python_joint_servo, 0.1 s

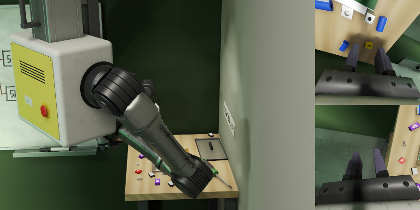R joints 35 13 -89 129 15 -73 -148, 226 137 135, 21 68 -71, 95 -30 -1, 27. L joints 37 39 -48 97 52 -96 106, 503 260 73, -1 0 -100, -91 41 0, 36. Torso joints 456. Base. Camera -656 -1280 884, 58 74 -34, 78 -63 -2
right.servo_j([0.616, 0.220, -1.560, 2.253, 0.259, -1.276, -2.575])
right.gripper.move(0.027)
left.servo_j([0.641, 0.681, -0.831, 1.691, 0.910, -1.679, 1.850])
left.gripper.move(0.036)
torso.move(0.456)
base.move(0.000, 0.000, 0.000)

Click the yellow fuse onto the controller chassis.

right.servo_j([0.616, 0.221, -1.560, 2.254, 0.259, -1.277, -2.575])
left.servo_j([0.618, 0.716, -0.808, 1.626, 0.906, -1.621, 1.807])
